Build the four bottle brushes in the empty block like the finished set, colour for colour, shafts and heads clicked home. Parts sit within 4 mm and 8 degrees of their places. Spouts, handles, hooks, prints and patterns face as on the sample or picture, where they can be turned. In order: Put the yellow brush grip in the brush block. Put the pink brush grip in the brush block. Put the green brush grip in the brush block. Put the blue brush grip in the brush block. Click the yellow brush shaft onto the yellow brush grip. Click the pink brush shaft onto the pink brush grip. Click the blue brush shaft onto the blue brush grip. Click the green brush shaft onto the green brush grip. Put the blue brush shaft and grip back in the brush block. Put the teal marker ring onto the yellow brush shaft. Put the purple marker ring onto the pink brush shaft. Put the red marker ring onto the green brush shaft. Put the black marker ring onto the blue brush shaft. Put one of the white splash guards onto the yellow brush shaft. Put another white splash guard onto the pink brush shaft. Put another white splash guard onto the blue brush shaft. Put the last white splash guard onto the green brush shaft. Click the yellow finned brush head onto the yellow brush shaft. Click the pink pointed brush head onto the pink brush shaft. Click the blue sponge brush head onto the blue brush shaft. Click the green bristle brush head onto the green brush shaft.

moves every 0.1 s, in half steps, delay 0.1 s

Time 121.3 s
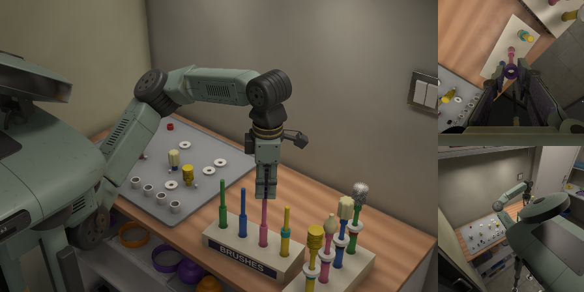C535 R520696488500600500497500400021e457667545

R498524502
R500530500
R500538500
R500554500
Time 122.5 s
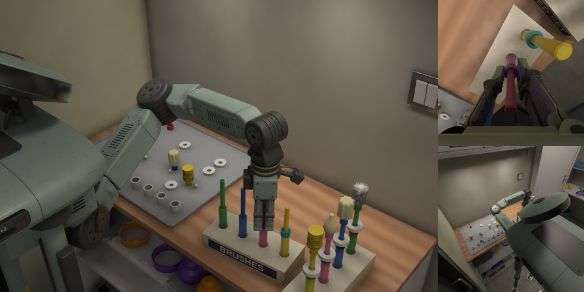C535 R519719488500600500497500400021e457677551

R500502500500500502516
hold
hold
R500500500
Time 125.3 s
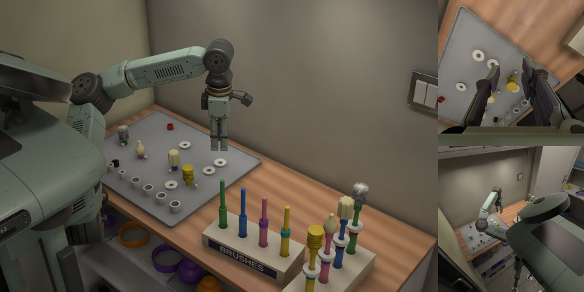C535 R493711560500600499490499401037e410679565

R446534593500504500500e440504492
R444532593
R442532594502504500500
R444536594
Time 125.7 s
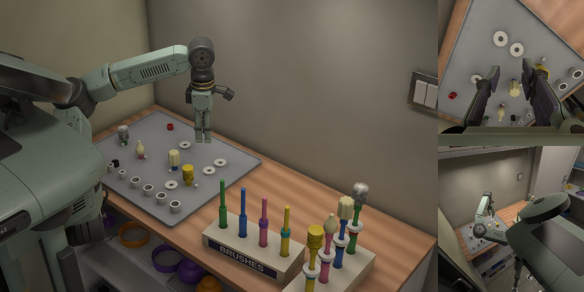C535 R480719582500600499487499401037e396684565

R444536594502502500500e464510495
R444534594500502500500e471498492
R443532596502504500500e478504496
R445534597e485518501
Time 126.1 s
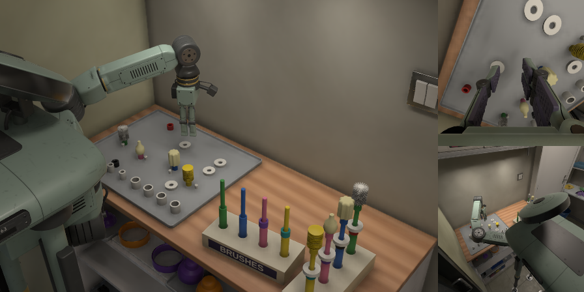C535 R470725600500600499485499401037e391685564

R445534595502502500500
R445534595500502500500
R450532594
R458530583502502500500
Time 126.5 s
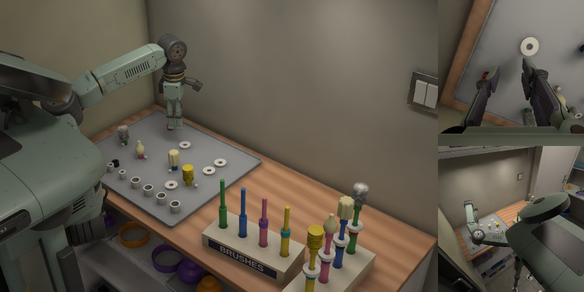C535 R458732620500600499483499401037e389689565

R468524567
R478516548
R490508527
R498504512
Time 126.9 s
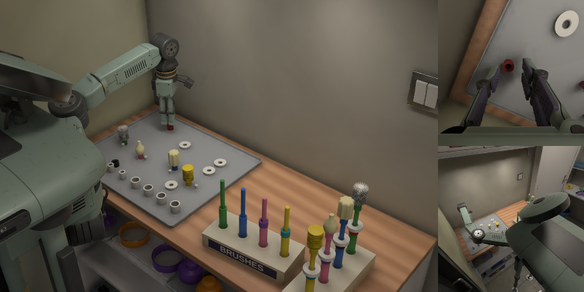C535 R452737632500600499483499402037e393693567

hold
hold
hold
hold
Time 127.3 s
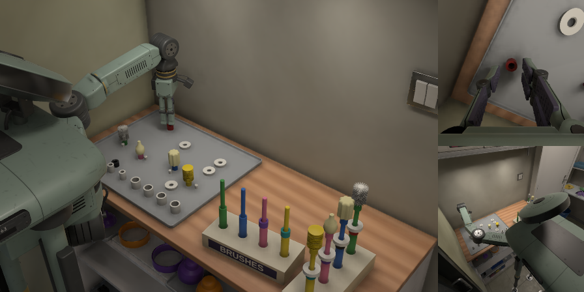C535 R452737633500600500483500401037e393693567

R500514500
R498530500
R498538500
R500534500
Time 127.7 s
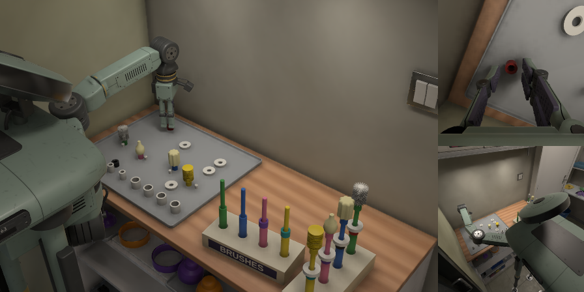C535 R452741633500600500483500401037e393694567

R500522498
hold
R500500500
hold
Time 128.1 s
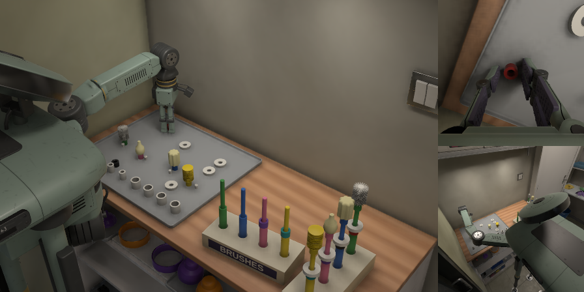C535 R452744633500600500483500401037e391697567

R502500500500500500481
hold
hold
hold
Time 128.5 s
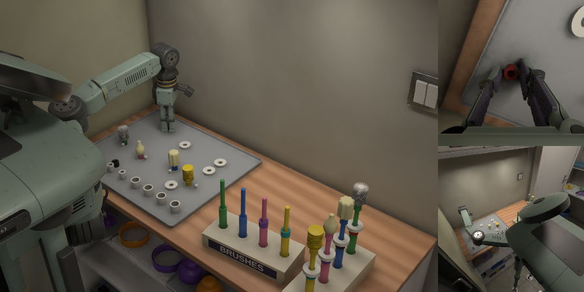C535 R452744633500600500483500401027e392697567

hold
hold
R500498500
R500486500500500500495
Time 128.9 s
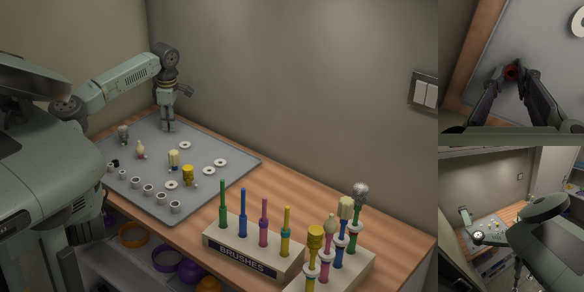C535 R452744633500600500483500401021e392697567

R501468494
R509450475
R516438452
R525434428
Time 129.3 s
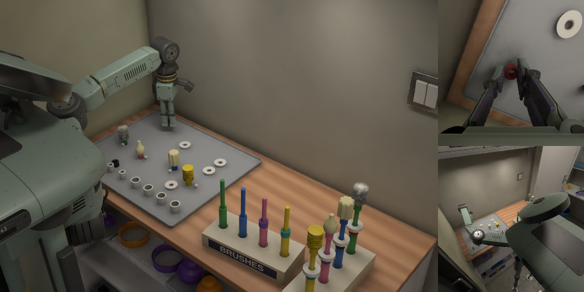C535 R453737630500600500483500401021e392694567

R531440410
R535450401
R536458397
R537462393
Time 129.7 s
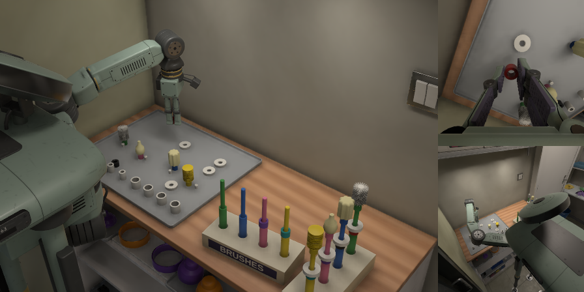C535 R459725611500600501483501402021e387686563

R539464392
R539466392
R539468392
R539468394
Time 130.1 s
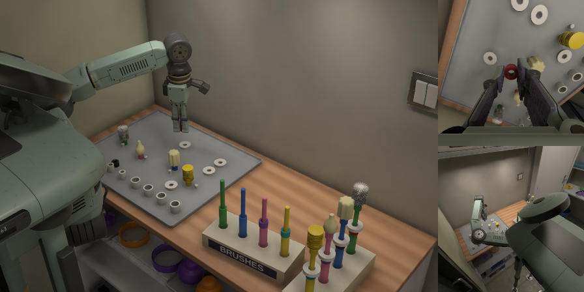C535 R467718589499600501483501402021e385681561

R539468394
R541466390
R541466390
R541466390
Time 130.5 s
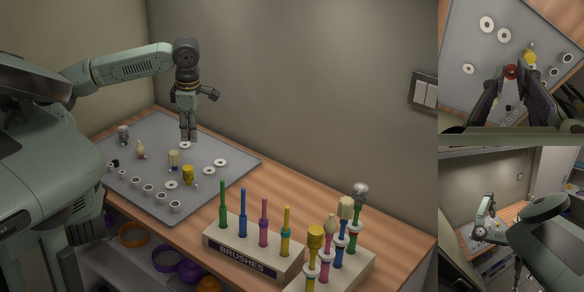C535 R475711567500600501483501401021e387674558

R539468392
R539466390e550488506
R539466394e558490508
R540468394e566490508
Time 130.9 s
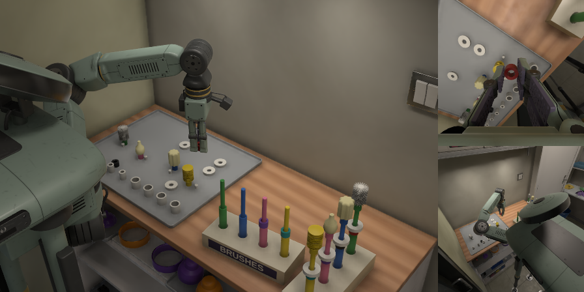C535 R482704544500600501483501402021e395668557

R541468392e573486503
R539468390e583492503
R536472395e586494500
R537476401e594502501
